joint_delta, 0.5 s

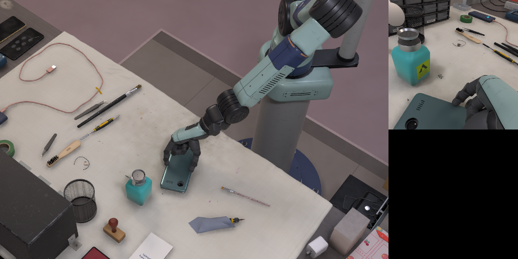R joints -86 45 -43 116 44 -7 48, 424 374 30, 18 45 -87, 93 -37 0, 38, tips 16 12 125, 15 84 126, 6 45 63, -11 43 56, -22 42 51. Camera 590 1421 1574, -11 -60 -79, -99 12 5

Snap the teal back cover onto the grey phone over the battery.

R515508521498497484506485t501526495i503475496m500500500r500500500l501500501
